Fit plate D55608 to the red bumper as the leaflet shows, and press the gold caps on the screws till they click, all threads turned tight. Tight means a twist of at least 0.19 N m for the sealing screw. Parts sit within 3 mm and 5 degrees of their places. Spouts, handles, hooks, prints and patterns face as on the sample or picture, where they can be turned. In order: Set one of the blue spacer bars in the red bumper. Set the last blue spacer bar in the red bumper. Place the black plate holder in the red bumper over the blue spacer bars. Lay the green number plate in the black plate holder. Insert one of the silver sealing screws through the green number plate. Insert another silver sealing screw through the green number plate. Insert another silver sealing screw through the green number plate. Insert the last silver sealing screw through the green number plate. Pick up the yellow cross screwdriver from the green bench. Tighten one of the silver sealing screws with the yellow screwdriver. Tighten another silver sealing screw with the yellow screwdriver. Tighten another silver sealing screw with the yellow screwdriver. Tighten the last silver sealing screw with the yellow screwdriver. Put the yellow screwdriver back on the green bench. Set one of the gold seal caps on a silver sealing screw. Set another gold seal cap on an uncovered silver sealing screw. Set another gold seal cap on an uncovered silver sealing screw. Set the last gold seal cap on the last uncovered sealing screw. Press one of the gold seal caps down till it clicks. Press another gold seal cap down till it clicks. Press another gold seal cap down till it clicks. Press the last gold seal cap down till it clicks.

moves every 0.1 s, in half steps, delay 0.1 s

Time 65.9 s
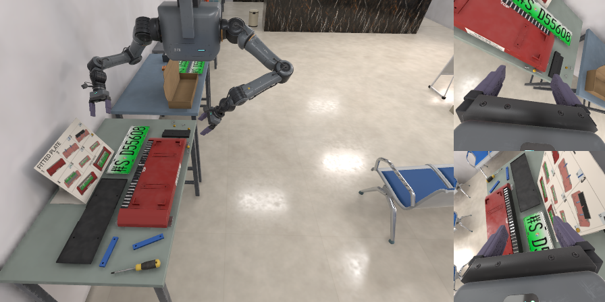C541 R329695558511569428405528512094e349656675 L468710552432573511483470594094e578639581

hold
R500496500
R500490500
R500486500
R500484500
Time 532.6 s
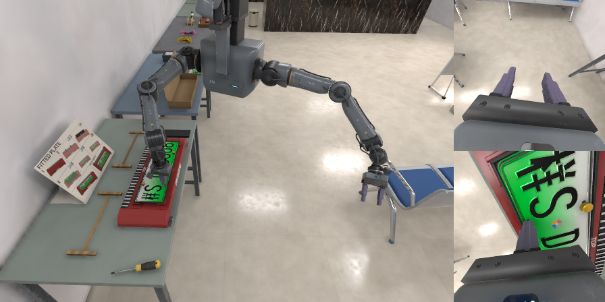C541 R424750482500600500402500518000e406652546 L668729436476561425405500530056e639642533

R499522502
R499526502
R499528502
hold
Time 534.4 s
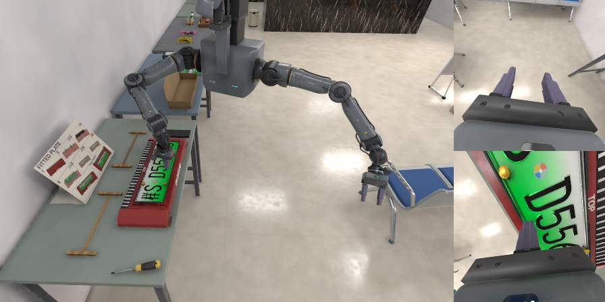C541 R424746510500600500403500524000e386651563 L668729436476561425405500531056e639642533

R503502600501506498500e461496556
R503502600502506501500
R502504593500504500500
R503506580501504498500
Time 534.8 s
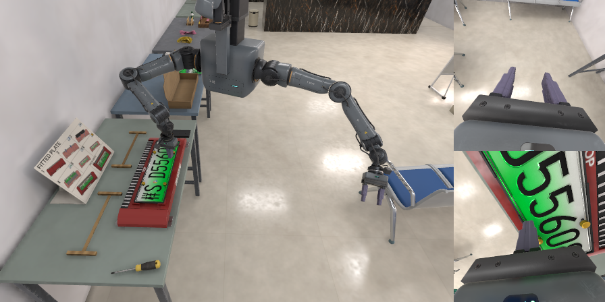C541 R425747532500600500404500528000e376649575 L669729436476561425405500531056e639642533

R500506563
R500506540502502501500
R502506523
R502504510500502500500
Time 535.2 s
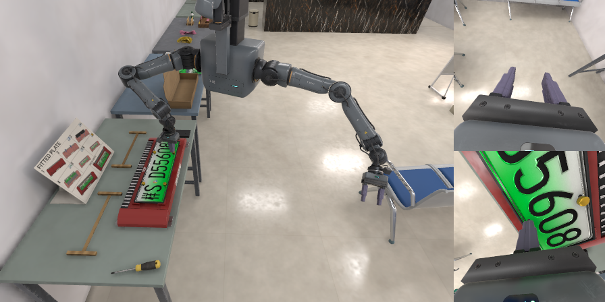C541 R425748544500600500405500530000e372650584 L668729436476561425405500531056e639642533

hold
hold
hold
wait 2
R500508500
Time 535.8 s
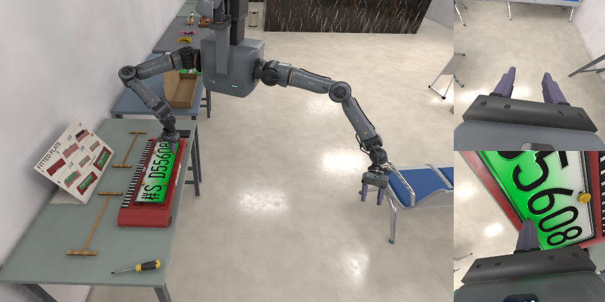C541 R425748544500600500405500531000e372650585 L669729436476561425405500530056e639642533

R500516500
R500516500
R500514500
R500516500
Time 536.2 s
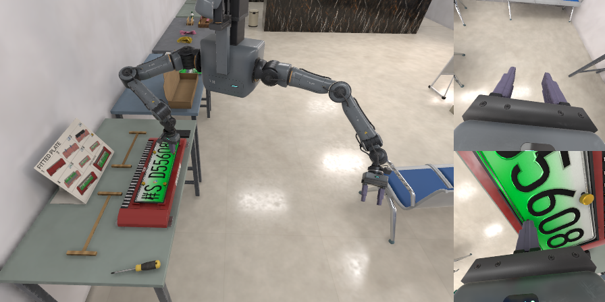C541 R425750544500600500405500531000e372651585 L669729436476561425405500530056e639642533

R500522500
R502526501
R502528501
hold
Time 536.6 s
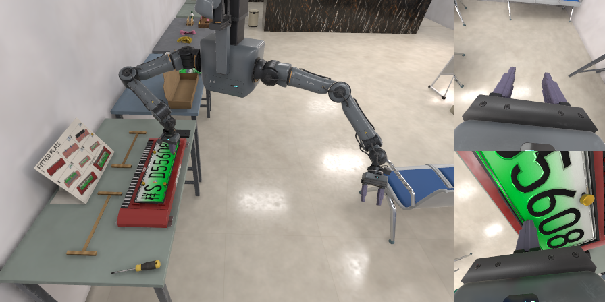C541 R425751544501600501405500531000e372652585 L668729436476561425405500531056e639642533

hold
R502524501
R502520501
R502512501
R499502502
R491490500500502500500
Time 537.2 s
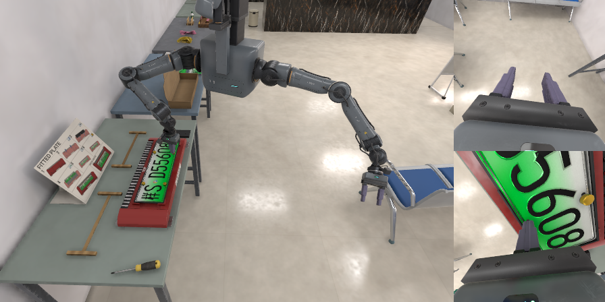C541 R425751544500600501405500531000e372652585 L668729436476561425405500530056e639642533

R475482501500506500500
R455480500500512500500
R440486503500518500500e481476542
R425494503500522500500
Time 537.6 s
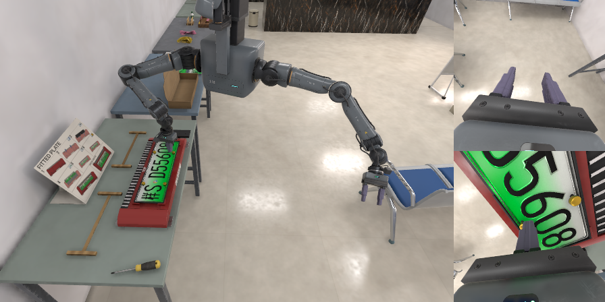C541 R420748544500600501407500536000e370650589 L669729436476561425405500531056e639642533

R417500501500526500500
R424504500499524502500
R439506501499518502500
R459508502500514500500
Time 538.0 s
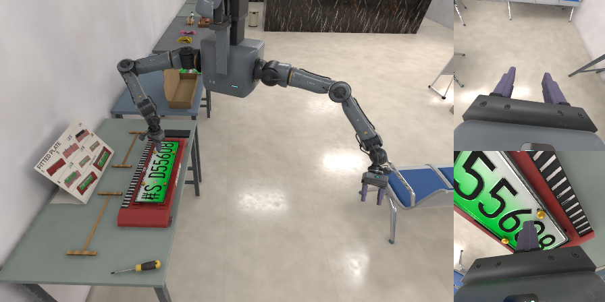C541 R403747545500600500414500552000e367646599 L668729436476561425405500531056e639642533

R478508500500510500500
R491504500
hold
hold
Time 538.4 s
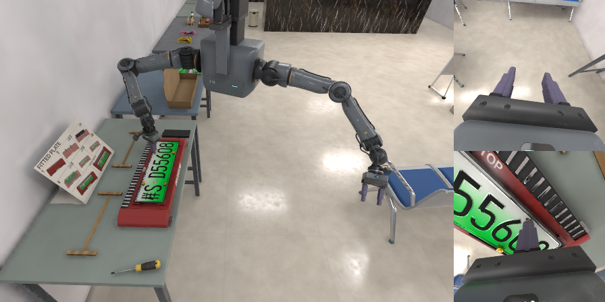C541 R397748545500600500419500558000e366647602 L669729436476561425405500530056e639642533

R500508500
R500516500
R499518502
R500514500
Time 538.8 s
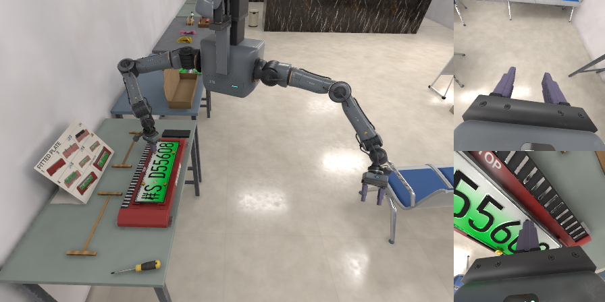C541 R397750545500600500419500558000e366647602 L669729436476561425405500530056e639642533

R500516500
R500520500
R500524500
R500528500
hold
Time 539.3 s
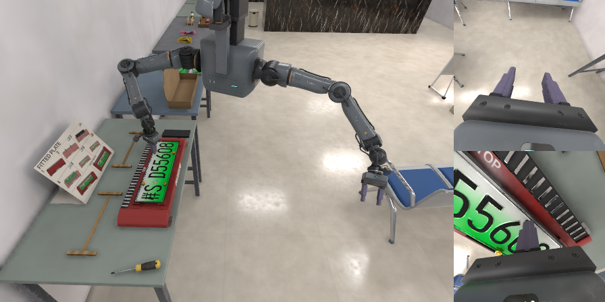C541 R397751545501600501418500558000e366648602 L668729436476561425405500531056e639642533

hold
R500524500
R500520500
R500510500
R500498500499500502540
R501478503499500502540
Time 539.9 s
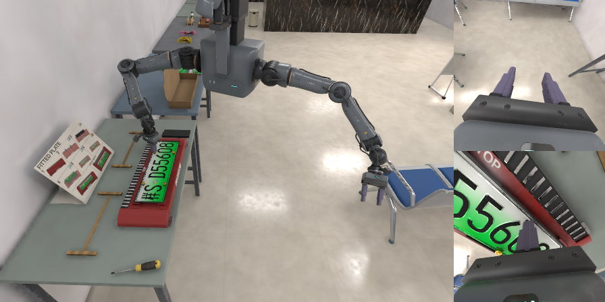C541 R397751545500600501418500558000e366648602 L668729436476561425405500530056e639642533

R504456506497500501540
R511440514498500499540
R517432524500500500540e494470526
R525428535502500501540e493464528
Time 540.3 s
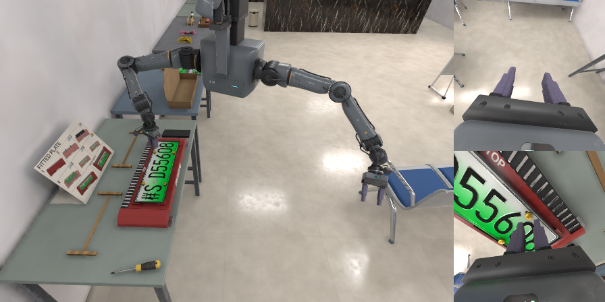C541 R399740547500600500418500558028e365645605 L668729436476561425405500531056e639642533

R530426542500500500540e494454526
R529432544501500498540e496452525 Le502500501
R526442538503500499530e500460518
R519460525e498470513
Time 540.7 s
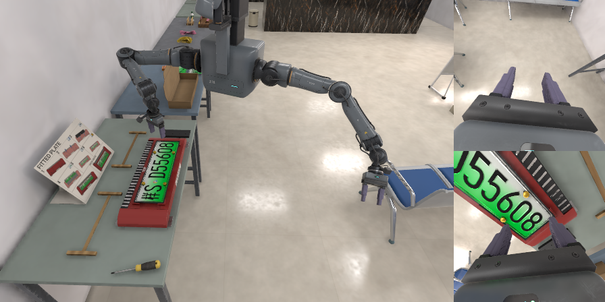C541 R405725556500600500418500558085e364635612 L668729436476561425405500531056e639642533

R512476515e498480508
R506490510500500500500
hold
hold
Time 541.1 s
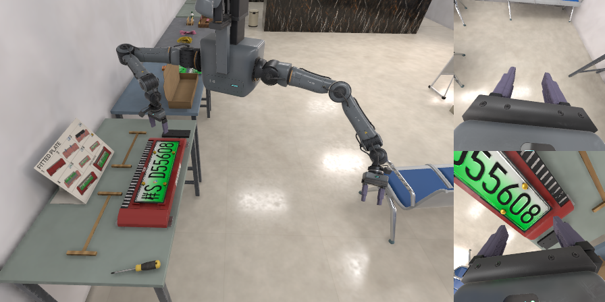C541 R407720559500600500418500558094e364631614 L669729436476561425405500531056e639642533

hold
hold
hold
hold
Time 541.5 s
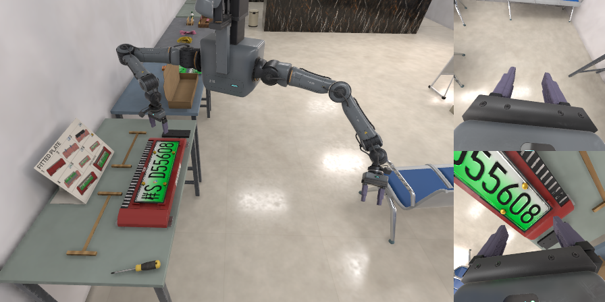C541 R407720559500600500418500558094e364631614 L669729436476561425405500530056e639642533

hold
hold
hold
hold
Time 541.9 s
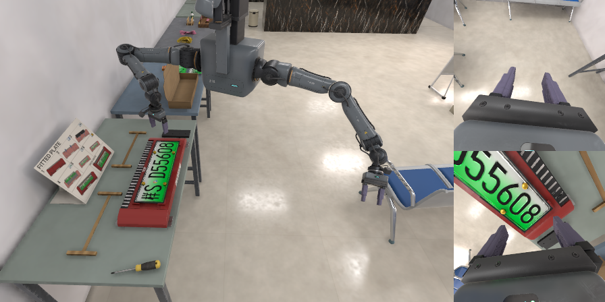C541 R407720559500600500418500558094e364631614 L669729436476561425405500530056e639642533

done
